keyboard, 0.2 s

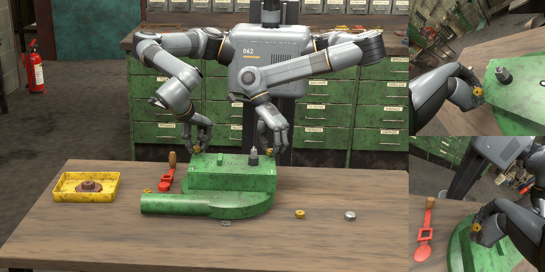R -26 622 1430, 0 100 0, 69 0 72, 16, tips 17 32 123, 25 65 124, 6 64 124, -14 43 57. L 198 623 1415, 0 100 0, -67 0 74, 16, tips 17 -31 123, 25 -65 124, 6 -63 124, -14 -43 57. Base. Camera 763, 0 38 93, 100 0 0

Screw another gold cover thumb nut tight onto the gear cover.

R> x15 L> x15
